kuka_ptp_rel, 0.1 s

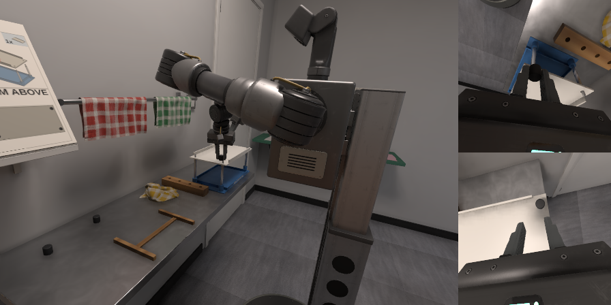R joints 122 70 -118 119 -70 -8 -42, 505 -454 233, 41 0 -91, -1 -100 0, 34. L joints 105 -6 -100 106 -62 3 -56, 402 -106 190, 5 -24 -97, 98 18 0, 21. Torso joints 749. Base. Camera 10 768 487, 36 -89 -28, -92 -39 7

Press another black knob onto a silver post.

R: PTP_REL {A1 -0.01, A2 0.05, A3 0.00, A4 -0.03, A5 0.02, A6 0.01, A7 -0.07}
L: PTP_REL {A1 0.03, A2 -0.16, A3 0.05, A4 -0.09, A5 -0.04, A6 0.03, A7 0.09}
L: GRIP(13.8)
